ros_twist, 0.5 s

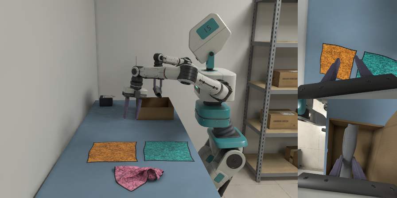R 387 -348 187, 1 0 -100, 100 4 1, 33. L 552 244 163, 17 1 -98, -91 -39 -16, 57. Base. Camera 442 1658 611, 1 -97 -24, -100 -1 0

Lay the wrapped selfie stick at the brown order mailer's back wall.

right_twist: {linear: {x: -0.004, y: 0.000, z: 0.001}, angular: {x: 0.01, y: 0.02, z: -0.98}}
right_gripper: {position: 0.026}
left_twist: {linear: {x: 0.000, y: 0.000, z: 0.000}, angular: {x: 0.00, y: 0.00, z: 0.00}}
left_gripper: {position: 0.057}
cmd_vel: {linear: {x: 0.000, y: 0.000}, angular: {z: 0.000}}
